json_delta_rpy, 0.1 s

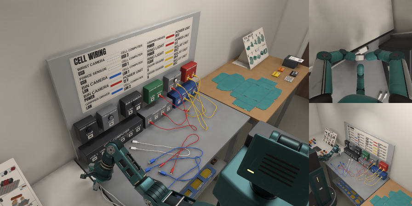R 183 -619 37, 11 -52 -85, -76 -60 27, 28, tips 0 -22 136, 19 11 137, -19 11 137. Base. Camera 435 14 976, -57 -55 -61, -70 71 1

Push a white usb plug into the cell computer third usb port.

{"arm": {"position": {"x": 0.7, "y": -8.8, "z": -2.7}, "rotation": {"roll": 0.0, "pitch": 0.0, "yaw": -0.5}}}
